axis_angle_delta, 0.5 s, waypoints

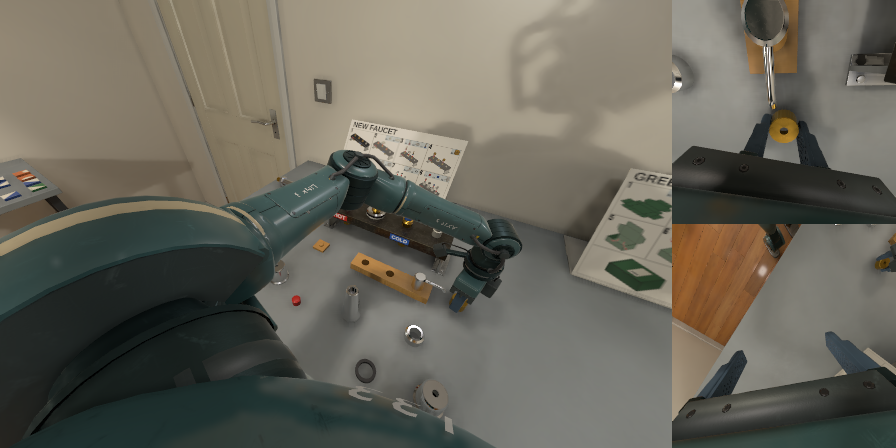R 418 -308 393, 0 1 -100, 42 91 1, 110. L 521 86 26, 0 0 -100, 100 1 0, 35. Base. Head 47 40. Camera 87 62 534, 52 56 -64, 73 -68 0

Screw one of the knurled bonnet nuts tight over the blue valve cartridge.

right position: 0.0 0.0 0.0
left position: 2.4 6.5 9.1; rotation: -0.01 -0.03 1.00 10.5; gripper: 2.7
base: 0.0 0.0 0.0
head: -0.2 0.0
